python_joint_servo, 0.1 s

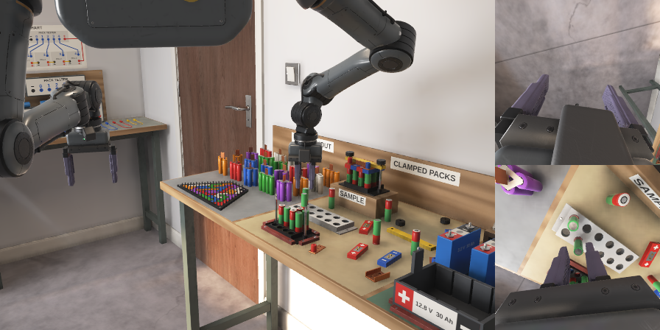R joints 18 60 -48 94 -65 -30 -55, 352 -396 97, 0 0 -100, -36 -93 0, 29. L joints -27 7 -13 130 0 -102 15, 261 187 184, 0 0 -100, 0 -100 0, 94. Torso joints 721. Base. Camera -907 2 523, 95 -17 -27, -18 -98 -2
right.servo_j([0.319, 1.052, -0.831, 1.640, -1.134, -0.519, -0.956])
right.gripper.move(0.029)
left.servo_j([-0.473, 0.123, -0.234, 2.264, 0.001, -1.776, 0.264])
left.gripper.move(0.094)
torso.move(0.721)
base.move(0.000, 0.000, 0.000)

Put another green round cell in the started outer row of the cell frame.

right.servo_j([0.311, 1.031, -0.844, 1.603, -1.097, -0.524, -0.990])
